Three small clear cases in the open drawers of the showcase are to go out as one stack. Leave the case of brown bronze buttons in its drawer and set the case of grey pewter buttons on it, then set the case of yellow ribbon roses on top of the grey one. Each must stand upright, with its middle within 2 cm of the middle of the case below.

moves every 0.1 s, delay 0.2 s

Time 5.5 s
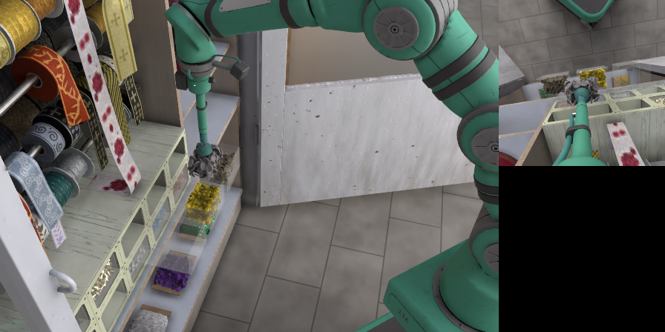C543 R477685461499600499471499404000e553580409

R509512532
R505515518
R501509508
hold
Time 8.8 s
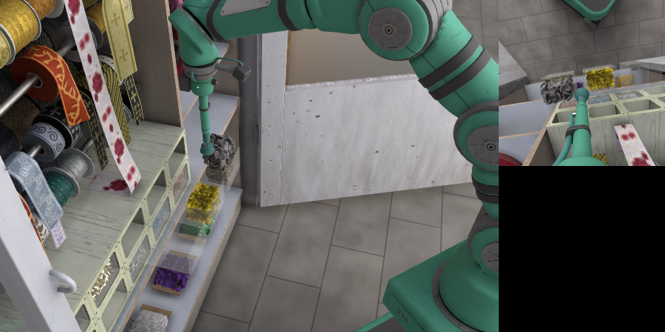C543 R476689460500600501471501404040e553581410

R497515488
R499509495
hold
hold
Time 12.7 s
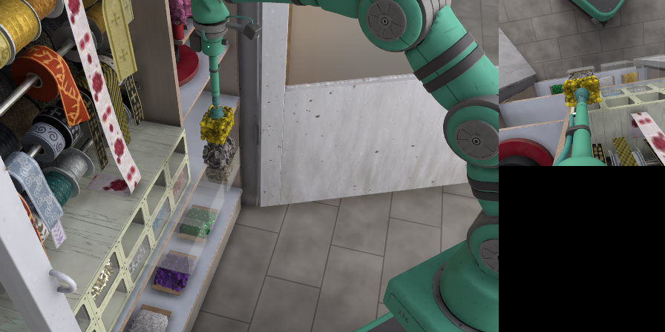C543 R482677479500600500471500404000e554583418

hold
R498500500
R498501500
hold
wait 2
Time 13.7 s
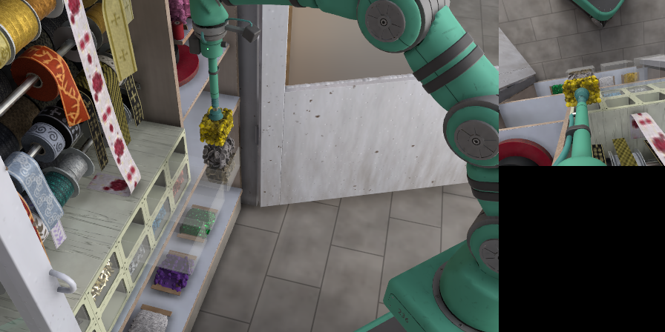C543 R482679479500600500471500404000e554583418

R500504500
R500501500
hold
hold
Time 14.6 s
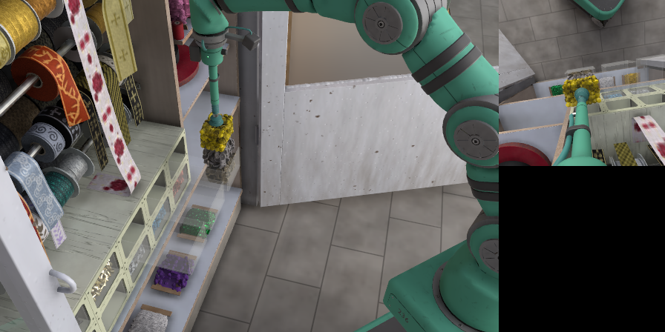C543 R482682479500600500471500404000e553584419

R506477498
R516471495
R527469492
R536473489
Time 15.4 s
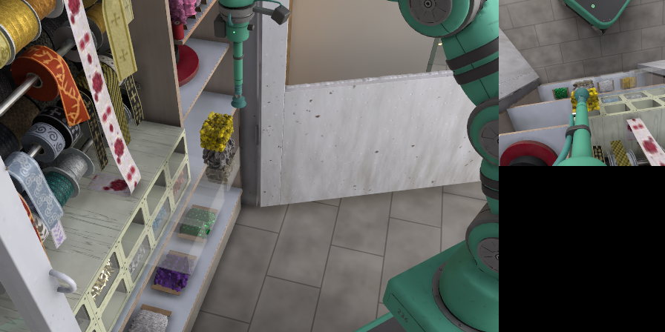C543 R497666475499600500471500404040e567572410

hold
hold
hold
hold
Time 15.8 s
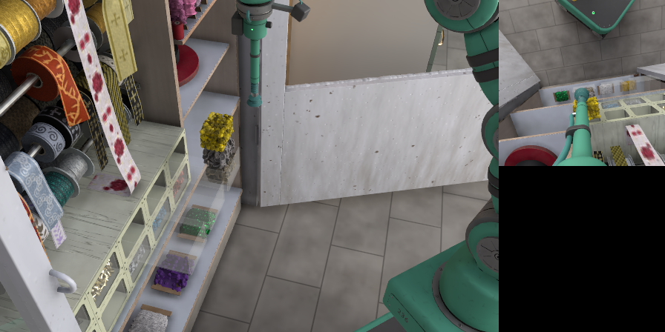C543 R503664473499600500471500404040e572570407

hold
R501498500
hold
hold
hold
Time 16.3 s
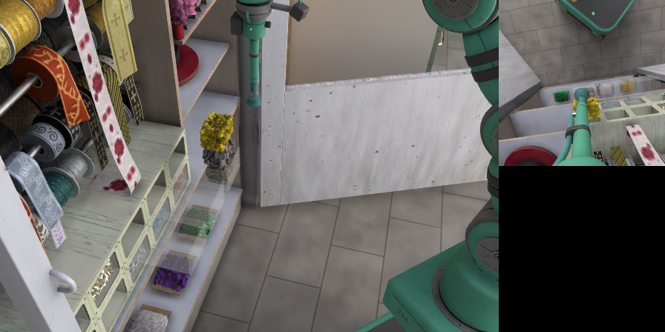C543 R503664473500600500471500404040e572570407

hold
hold
hold
hold
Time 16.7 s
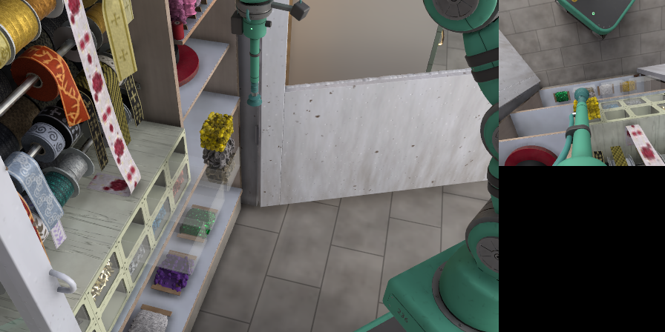C543 R503664473500600500471500404040e572570407

hold
hold
hold
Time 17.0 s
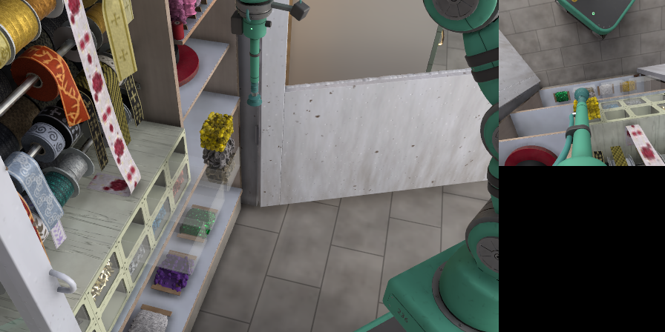C543 R503664473500600500471500404040e572570407

hold
hold
hold
hold
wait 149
done
